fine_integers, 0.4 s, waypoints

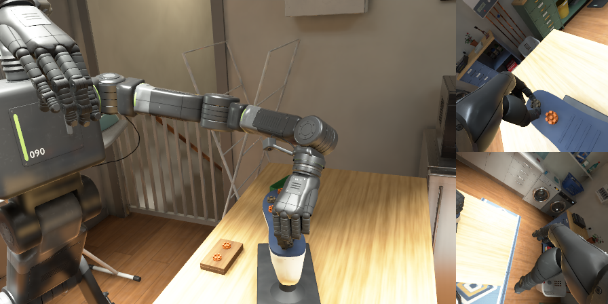R 441 -153 1359, 0 0 -100, 100 0 0, 96, tips 15 -12 123, 21 106 124, 4 106 125, -13 107 122, -28 104 102. L 591 181 1017, 0 -1 -100, -8 100 -1, 7, tips 16 -31 124, 15 -63 126, 6 -43 72, -10 -40 64, -21 -39 58. Base. Camera 949 -421 1480, -60 72 -35, 78 62 -6
44066,-15284,135896,22205,22195,5,9600,1496,-1206,12306,2110,10566,12423,396,10633,12532,-1253,10670,12162,-2814,10437,10222,59119,18052,101723,-1207,31349,-103,714,1566,-3105,12412,1517,-6293,12554,624,-4344,7232,-984,-4050,6423,-2122,-3947,5784,0,0,0

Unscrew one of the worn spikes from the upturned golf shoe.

44108,-15329,135866,22207,22190,-7,9600,1492,-1200,12307,2112,10562,12425,393,10631,12533,-1256,10666,12164,-2815,10434,10224,59013,18030,101634,-4152,31113,-48,0,1569,-3513,12313,1620,-5770,12451,627,-4347,6839,-978,-4016,6023,-2110,-4047,5402,-1,0,0
